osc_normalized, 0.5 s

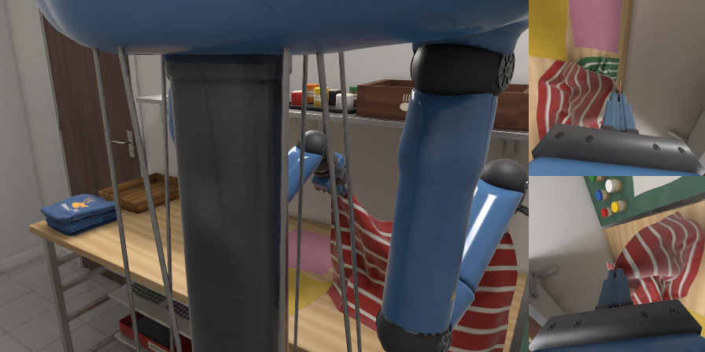R 457 -271 335, 73 1 -68, -67 15 -72, 2. L 515 113 334, 72 -2 -69, 68 -14 72, 2. Base. Camera -517 -304 724, 80 51 -30, 53 -85 -2

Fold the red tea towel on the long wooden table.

[0.135, -0.025, 0.080, -0.111, -0.032, 0.088, 0.98, -0.091, 0.055, 0.073, -0.080, -0.053, 0.105, 0.91, 0.000, 0.000, 0.000]
